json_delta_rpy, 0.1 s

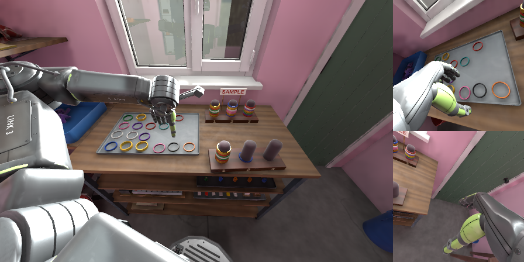R 450 -385 354, 0 0 -100, 100 0 0, 96, tips 15 -12 123, 21 106 124, 4 106 125, -13 107 122, -28 104 102. L 418 283 165, -1 -1 -100, -66 -76 1, 74, tips 15 -2 125, 21 -92 126, 4 -91 126, -13 -92 121, -28 -92 108. Base. Head 23 43. Camera 98 32 511, 67 28 -68, 39 -92 0

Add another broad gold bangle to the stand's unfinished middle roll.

{"left": {"position": {"x": -5.8, "y": 22.3, "z": -7.2}, "rotation": {"roll": -0.1, "pitch": 0.0, "yaw": 0.6}}}
